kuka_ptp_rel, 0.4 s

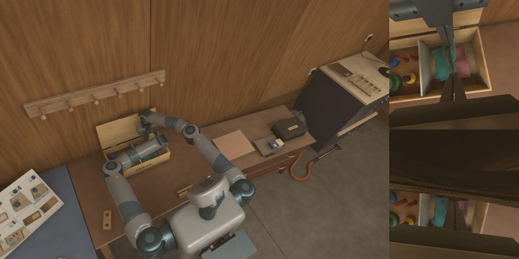R joints 87 1 -112 35 -74 74 -147, 803 -67 96, 2 0 -100, 0 -100 0, 2. L joints 79 6 -94 83 60 -80 81, 684 -68 95, 34 0 -94, 0 -100 0, 4. Torso joints 750. Base. Camera -151 355 1537, 47 -42 -77, -51 -84 14

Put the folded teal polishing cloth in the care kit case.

R: PTP_REL {A1 -3.28, A2 1.57, A3 0.08, A4 -2.87, A5 -0.34, A6 -1.42, A7 -4.16}
R: GRIP(0.0)
L: PTP_REL {A1 -3.03, A2 -5.24, A3 -0.80, A4 -7.72, A5 -1.51, A6 2.25, A7 -1.27}
L: GRIP(4.0)
